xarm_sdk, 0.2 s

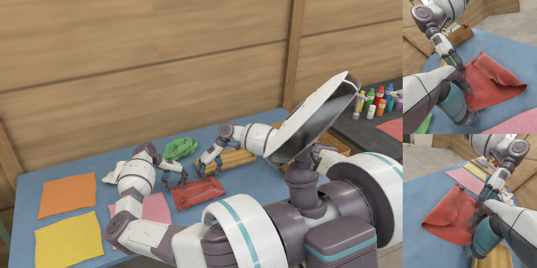R 817 -62 834, -1 -2 -100, 3 100 -2, 46, tips 21 25 153, 30 91 154, 6 91 154. L 821 129 833, 0 1 -100, -2 100 1, 46, tips 21 -25 153, 30 -91 154, 6 -91 154. Base. Camera -342 420 1898, 78 -30 -55, -38 -92 -4
right.set_servo_cartesian([816.7, -62.0, 833.5, -179.0, -0.3, 178.0])
right.set_gripper_position(327)
right.move_thumb(21.3, 25.0, 153.4)
right.move_index(29.7, 91.1, 154.4)
right.move_middle(6.0, 91.2, 154.1)
left.set_servo_cartesian([821.4, 129.0, 832.5, 179.4, 0.2, -178.7])
left.set_gripper_position(330)
left.move_thumb(21.3, -24.9, 153.1)
left.move_index(29.6, -91.4, 154.3)
left.move_middle(5.7, -91.5, 154.1)
base.move(0.0, 0.0, 0.0)

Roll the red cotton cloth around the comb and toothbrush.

right.set_servo_cartesian([817.4, -62.9, 825.5, -178.7, 0.0, 178.0])
right.set_gripper_position(326)
right.move_thumb(21.7, 24.8, 152.8)
right.move_index(29.7, 90.4, 154.5)
right.move_middle(6.0, 91.1, 154.1)
left.set_servo_cartesian([822.7, 129.1, 824.5, 179.0, -0.1, -178.7])
left.move_thumb(21.4, -24.5, 153.2)
left.move_index(29.6, -91.4, 154.2)
left.move_middle(5.7, -91.0, 153.9)
